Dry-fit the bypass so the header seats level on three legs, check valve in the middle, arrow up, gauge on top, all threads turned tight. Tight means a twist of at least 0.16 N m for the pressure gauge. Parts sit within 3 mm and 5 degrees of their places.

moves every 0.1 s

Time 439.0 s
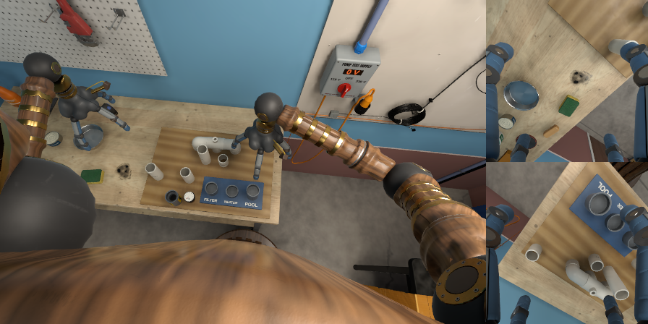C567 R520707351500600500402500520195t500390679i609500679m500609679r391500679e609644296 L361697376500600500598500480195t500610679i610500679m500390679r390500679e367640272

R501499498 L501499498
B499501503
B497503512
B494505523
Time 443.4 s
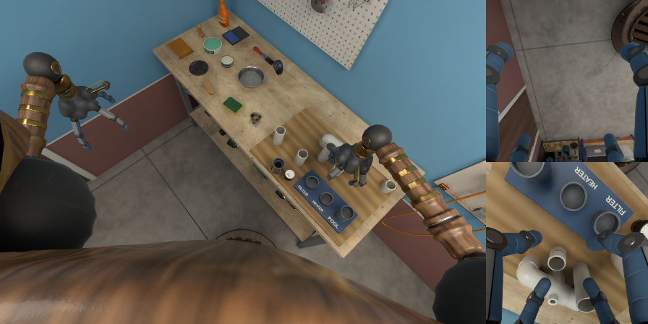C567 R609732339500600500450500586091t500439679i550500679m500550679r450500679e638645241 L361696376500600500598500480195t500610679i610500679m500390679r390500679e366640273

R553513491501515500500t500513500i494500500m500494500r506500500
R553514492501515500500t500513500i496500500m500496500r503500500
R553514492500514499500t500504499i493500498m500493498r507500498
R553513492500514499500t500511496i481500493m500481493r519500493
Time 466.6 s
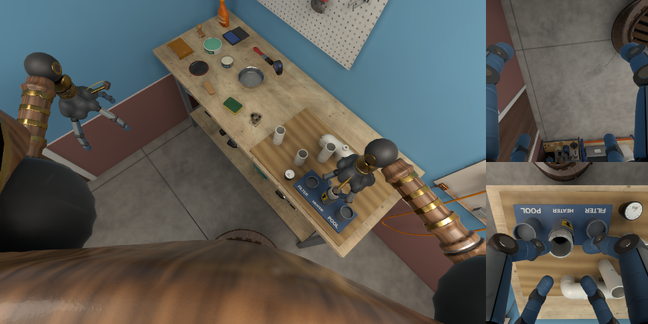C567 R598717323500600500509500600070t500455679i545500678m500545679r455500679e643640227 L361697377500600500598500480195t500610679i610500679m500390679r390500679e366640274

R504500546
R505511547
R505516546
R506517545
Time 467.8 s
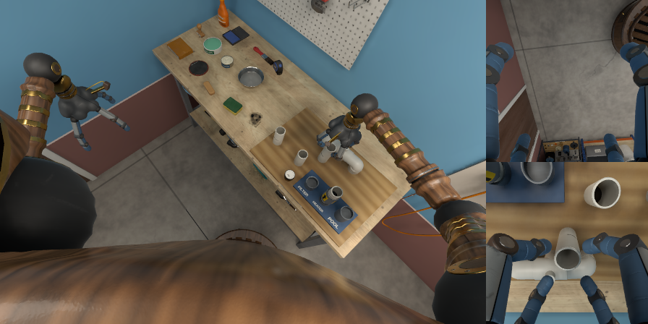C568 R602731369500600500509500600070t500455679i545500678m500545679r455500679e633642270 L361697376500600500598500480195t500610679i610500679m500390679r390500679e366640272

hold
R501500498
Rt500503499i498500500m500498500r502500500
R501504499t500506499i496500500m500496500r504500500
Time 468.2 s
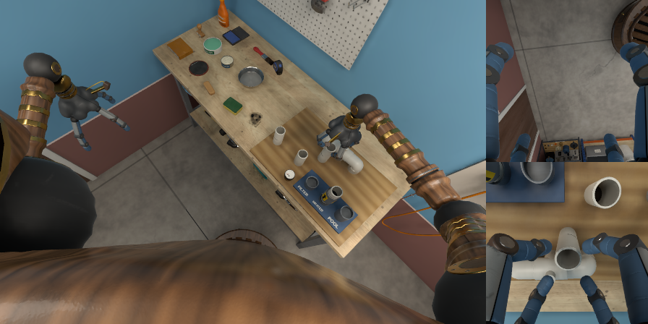C567 R602731369500600500509500600068t500457679i544500678m500544679r456500678e633642270 L361697376500600500598500480195t500610679i610500679m500390679r390500679e366640272

R501509499t500505500m500496500
R501515499t500504500i496500500m500495500r504500500
R501518499t500504500i496500500m500495500r504500500
R501516499t500504500i496500500m500495500r504500500
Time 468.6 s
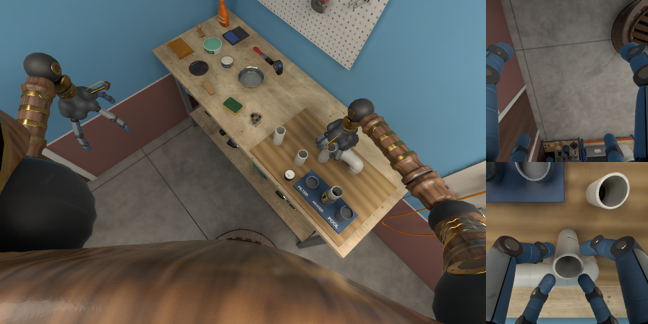C567 R602738369500600500509500600056t500463678i539500678m500539679r461500679e630644271 L361697376500600500598500480195t500610679i610500679m500390679r390500679e366640272

R500511499t500504500i496500500m500495500r504500500
Rt500504500i496500500m500495500r504500500
Rt500504500i496500500m500495500r504500500
Rt500504500i496500500m500495500r504500500
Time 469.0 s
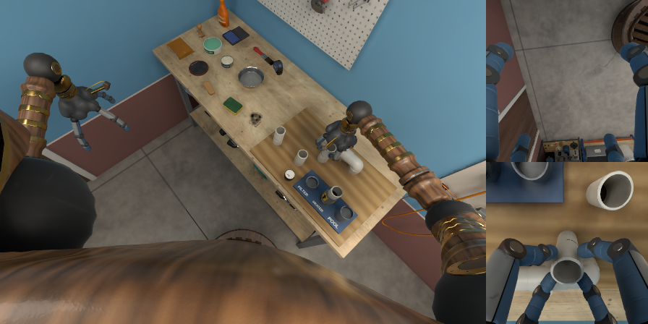C567 R602740369500600500509500600046t500468679i534500678m500533679r466500679e629644271 L361697376500600500598500480195t500610679i610500679m500390679r390500679e366640272

Rt500504500i496500500m500495500r504500500
Rt500499500i496500500m500500499r504500500
Ri496500500m500500499r501500500
Rt500504498i497500498m500493497r504500498
R501495499t500509497i490500495m500486495r511500495
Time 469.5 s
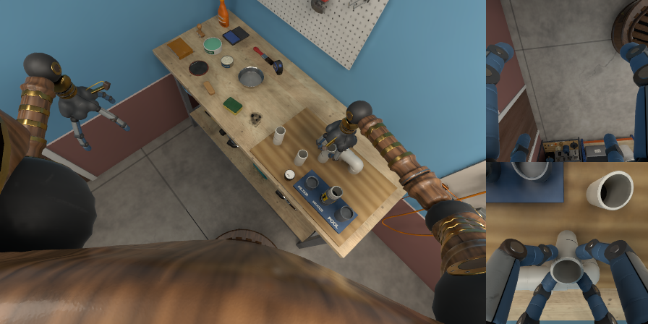C567 R602740369500600500509500600044t500469678i532499678m500532679r468499679e629644271 L361697376500600500598500480195t500610679i610500679m500390679r390500679e366640272

R501487499t500513495i484500492m500480492r517500492e506495503
R500475498t500513495i483501493r517501492e510492502
R498465494i484501493m500481492e510492498
R494461485e510495491
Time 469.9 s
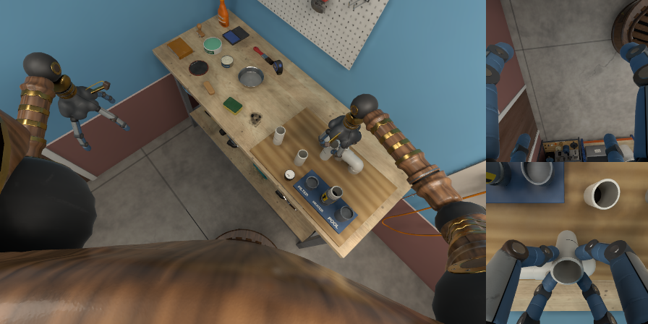C568 R601728367500600501509499600041t500470679i530500678m500531679r469500678e633642269 L361697376500600500598500480195t500610679i610500679m500390679r390500679e366640272

R488465474m500481491r516500492e509499484
R481478464e504505477
R477491458e500509473
R476499455e497510472
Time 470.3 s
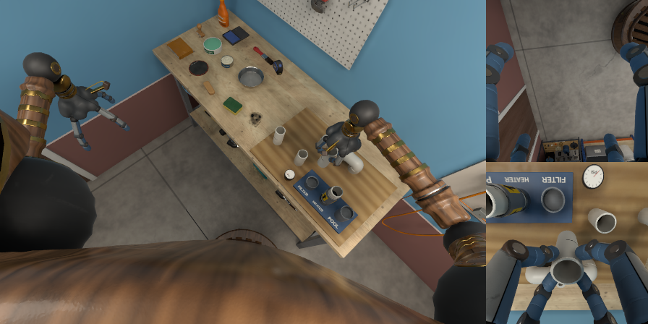C567 R592719352500600501509499600041t500470679i531500678m500531679r469500678e636643258 L361696376500600500598500480195t500610679i610500679m500390679r390500679e366640272

R476502455e497509472
R478503459
R481503464
R487502474
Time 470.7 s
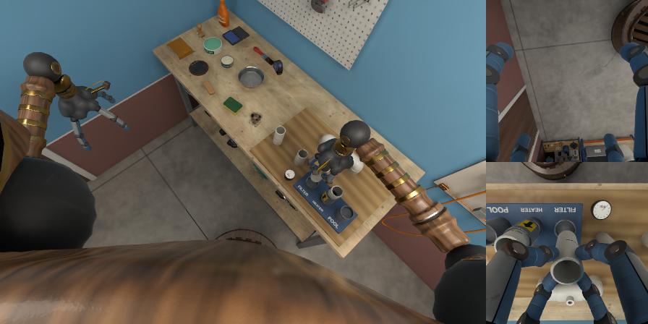C567 R583721336500600501509499600041t500470679i531500678m500531679r469500678e635647246 L361696376500600500598500480195t500610679i610500679m500390679r390500679e366640273

R492502484
R497501493
hold
hold
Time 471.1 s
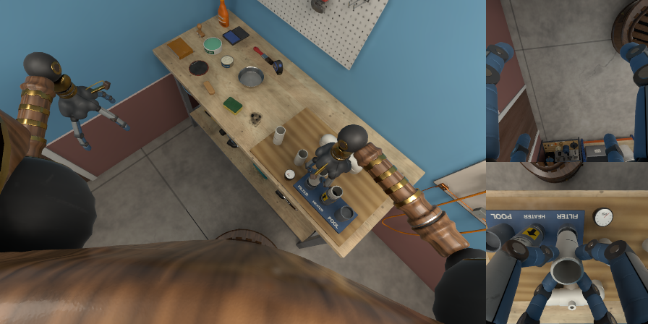C567 R582721334500600501509499600041t500470679i531500678m500531679r469500678e635647243 L361697376500600500598500480195t500610679i610500679m500390679r390500679e366640273

R501505498t500514493i481501491m500477489r519500491
R500510498t500515492m500476488
R500511499i481501490r520500491
R501511499
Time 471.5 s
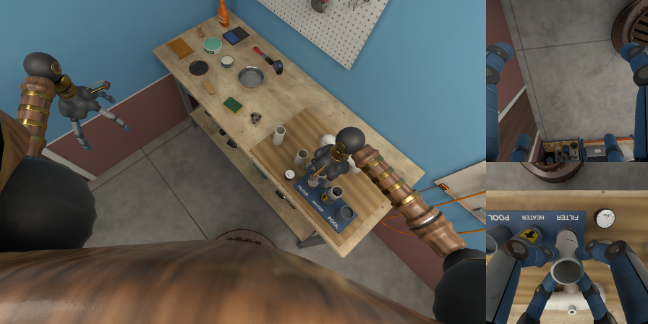C567 R582725334500600500509500600041t500470678i530500678m500531679r469500678e634648243 L361696376500600500598500480195t500610679i610500679m500390679r390500679e366640273

R501512498
R501512498
R500515498
R500519497499500500500
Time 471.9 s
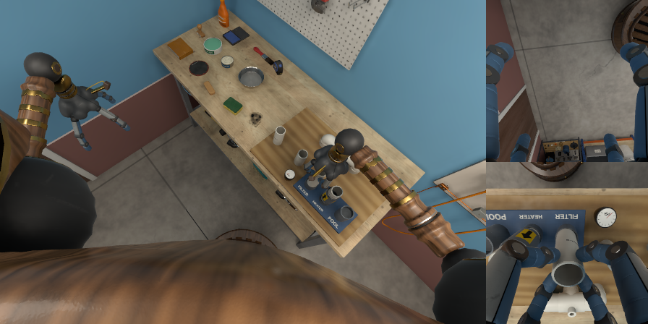C567 R582728335500600501510499600041t500473676i529502676m499533679r469502678e634648244 L361697377500600500598500480195t500610679i610500679m500390679r390500679e367640273

R499522496
R499522495
R499517495
hold
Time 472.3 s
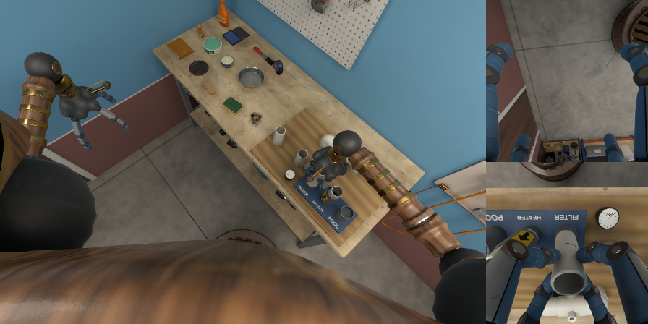C567 R582731335501600501510499600041t500474676i528503675m499534679r468501678e633649244 L361697377500600500598500480195t500610679i610500679m500390679r390500679e366640273

hold
R499508494
R499505495
R500499496
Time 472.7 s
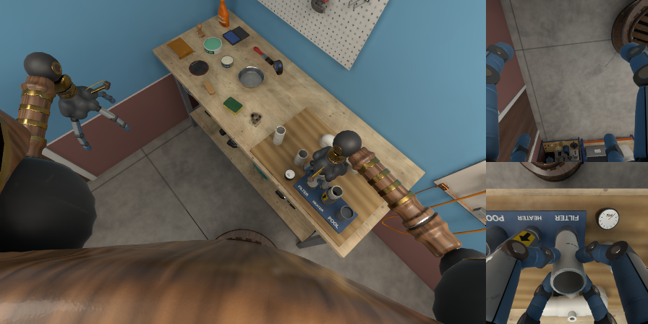C567 R582730334501600501510499600041t500473676i529502676m499534679r468501678e633649244 L361697376500600500598500480195t500610679i610500679m500390679r390500679e366640273

R500493496
R500491497t500513494i482499492m501475488r521500489
R501490498m500476489r521501490
hold
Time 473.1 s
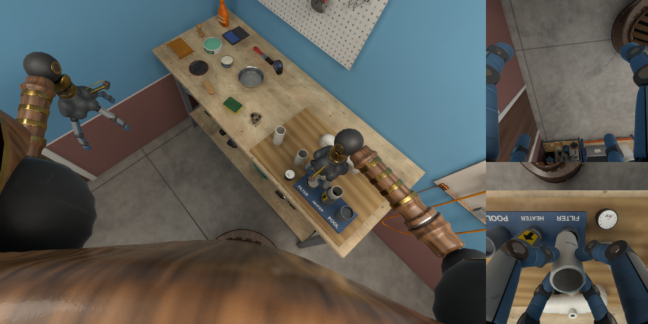C567 R582727334500600500509500600041t500472677i529500677m500532679r468500678e633648243 L361696376500600500598500480195t500610679i610500679m500390679r390500679e366640273

R500497499
R500499499
hold
R501500499501500500500i481501491m499477489r520500490
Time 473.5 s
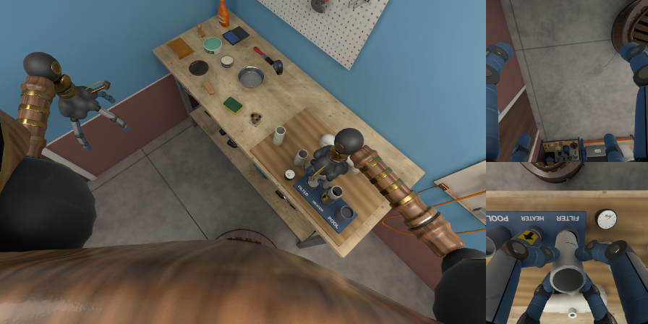C567 R581727334500600500509500600041t500472677i529500677m500532679r468500678e633648243 L361696376500600500598500480195t500610679i610500679m500390679r390500679e366640273

R501501498503500500500
R501502497506500499500
hold
R501500498
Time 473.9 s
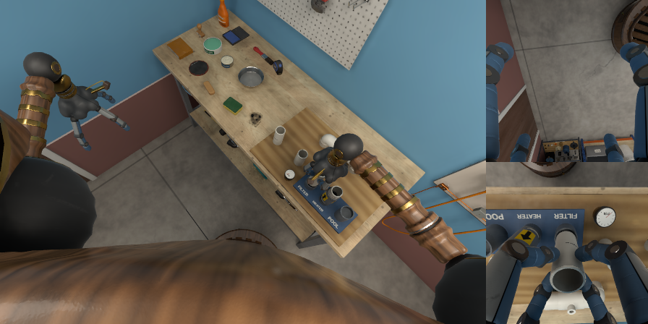C567 R581727334501600506509494599041t500472677i529500677m499532679r468500678e634648240 L361696376500600500598500480195t500610679i610500679m500390679r390500679e366640273

hold
hold
R501504500
R501508499
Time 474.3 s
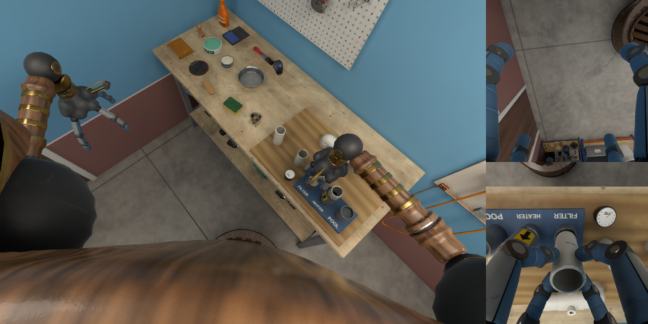C567 R582729334501600505509495599041t500472677i529500677m499532679r468500678e634648240 L361697376500600500598500480195t500610679i610500679m500390679r390500679e366640273

R500511499
R500512499
R501513498t500514493i481501491m499477490r520499491
R501515498
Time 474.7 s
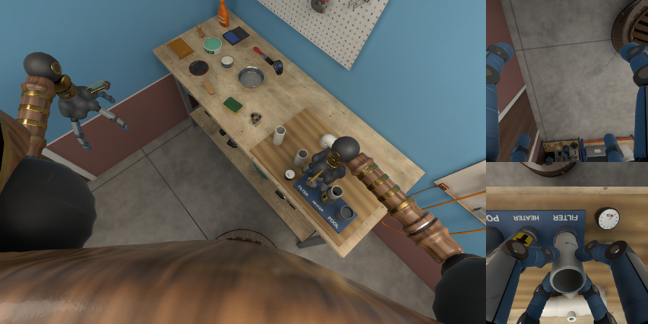C567 R582733334501600505509494599041t500472677i529501677m499533679r468500678e633649241 L361697376500600500598500480195t500610679i610500679m500390679r390500679e366640273

R501515499
R501514499
Rt500513494i482499492m501475488r522501490
hold
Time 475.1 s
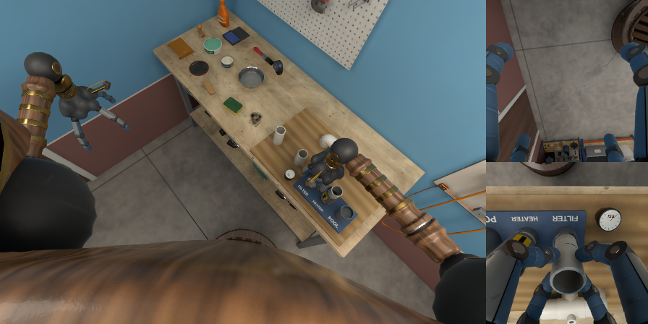C567 R582735335502600506509494599041t500472677i529501676m499533679r468500678e633650241 L361697377500600500598500480195t500610679i610500679m500390679r390500679e367640274

hold
R502506498t500510496i486499494m501481492r516500493
R502501498t500503499i495500498m500493498r506500498
R502501498t500499500i500501500m499500500r499500500
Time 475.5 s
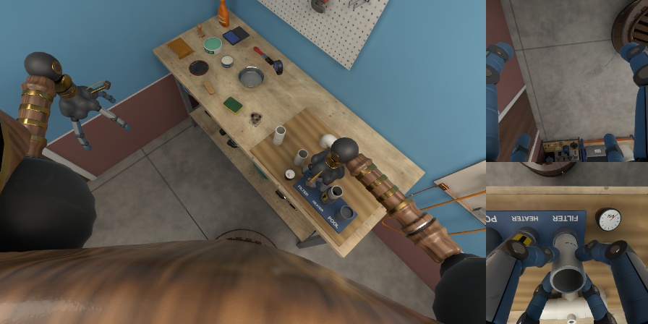C567 R582735334501600505509494599042t500471678i530500677m499533680r468500678e633649241 L361697377500600500598500480195t500610679i610500679m500390679r390500679e366640273

Ri501501500m499501500r499500500
Rt500499500i501501500m499502500r498500500
R501500498t500498500i502500500m500502500r498500500
R501494499t500494500i506499500m500506499r494500500
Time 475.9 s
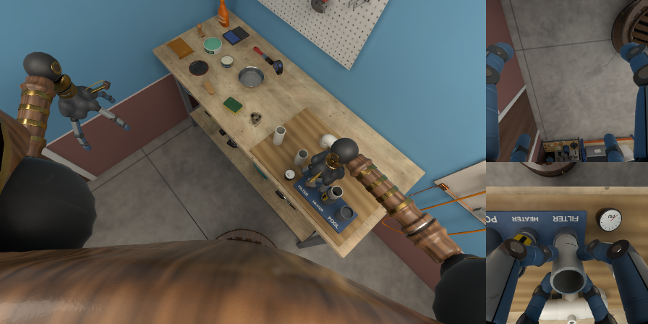C567 R581735334501600505509495599048t500469678i532501677m499536680r465500679e632649240 L361696376500600500598500480195t500610679i610500679m500390679r390500679e366640273

R501485499t500487501i513499501m501511499r490500500
R500472500i511499501m501509499
R499463504499500501500m501505500
R495465519498500501500t500497500i503500501
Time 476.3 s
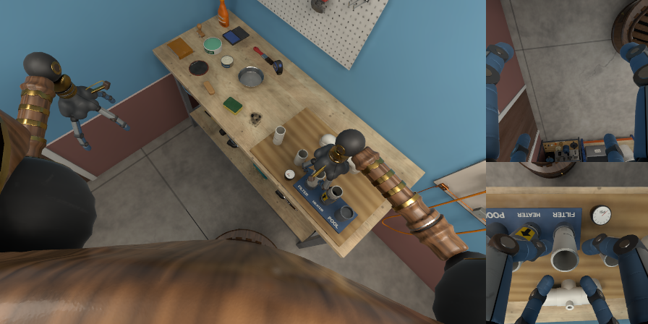C567 R581722336501600505510495599069t500457679i544500678m500545679r456500679e634648242 L361696376500600500598500480195t500610679i610500679m500390679r390500679e366640273

R490475534
R486492544498500500500
R485508547
R486522544499500500500e480501545
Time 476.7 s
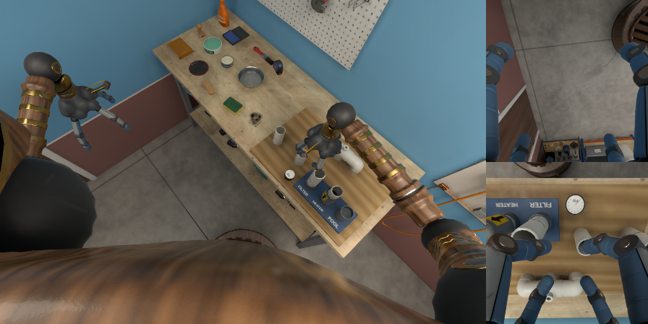C567 R575721355500600501510499600070t500455679i545500679m500545679r456500679e627650260 L361697376500600500598500480195t500610679i610500679m500390679r390500679e366640273

R489531537e481499538
R493537524501500500500e483502525
R497538512501500500500
R500530503
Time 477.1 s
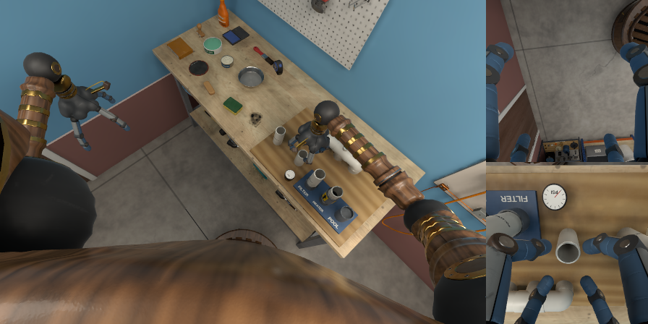C568 R572736365500600499510501600070t500455679i545500679m500545679r456500679e620650273 L361696376500600500598500480195t500610679i610500679m500390679r390500679e366640272

R501519500
R502509499501500500500
hold
hold
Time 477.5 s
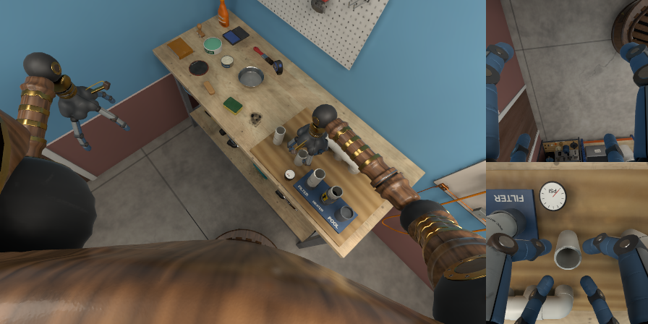C567 R572740365500600500510500600070t500455679i545500679m500545679r456500679e618651273 L361697376500600500598500480195t500610679i610500679m500390679r390500679e366640272

hold
R500504499t500502500i497500500m500497500r502500500
R500508498t500504500i495500500m500495500r504500500
R500514498t500504500i495500500m500495500r504500500
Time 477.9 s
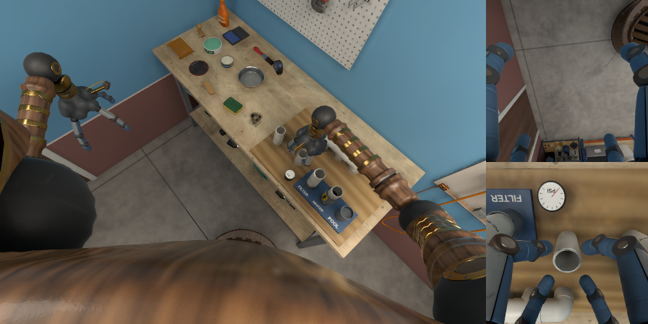C567 R572743365500600500510500600064t500458679i541500679m500542679r458500679e618652273 L361697376500600500598500480195t500610679i610500679m500390679r390500679e366640272

R501519499t500504500i495500500m500495500r504500500
R500517499t500504500i495500500m500495500r504500500
R501511498t500504500i495500500m500495500r504500500
Rt500504500i495500500m500495500r504500500
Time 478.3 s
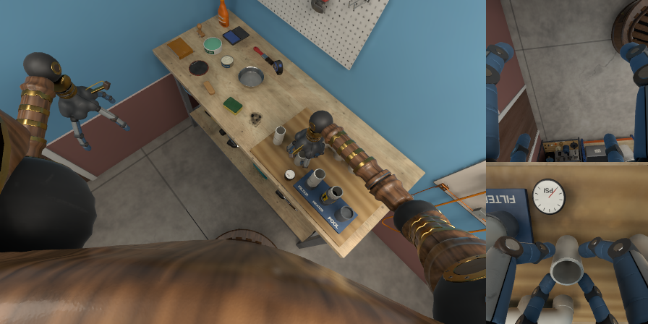C567 R572749365500600500510500600053t500463678i536500679m500536679r463500679e615653273 L361697376500600500598500480195t500610679i610500679m500390679r390500679e366640272

Rt500504500i495500500m500495500r504500500
R501499499t500504500i495500500m500495500r504500500
Rt500504500i495500500m500494500r505500500
Rt500504500i494500499m500494499r505500500
Rt500499500i498500499m500498499r501500500
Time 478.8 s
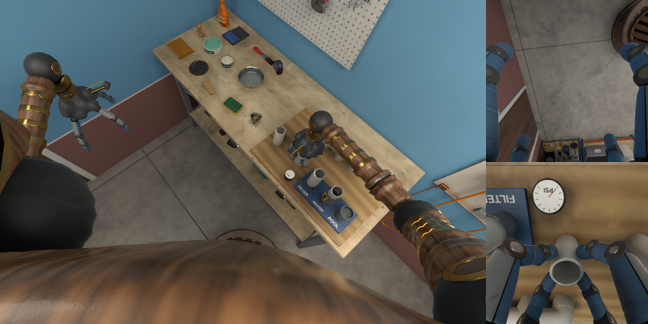C567 R572749365500600500510500600044t500467679i531500680m500532680r467500679e615653273 L361697376500600500598500480195t500610679i610500679m500390679r390500679e366640272

Rt500504498i492500496m500492496r506500497
Rt500509496i486500493m500486493r513500494
R501494499t500513494i481500491m501481491r518501491
R501485499i482500492m501482492r517501492e506495503
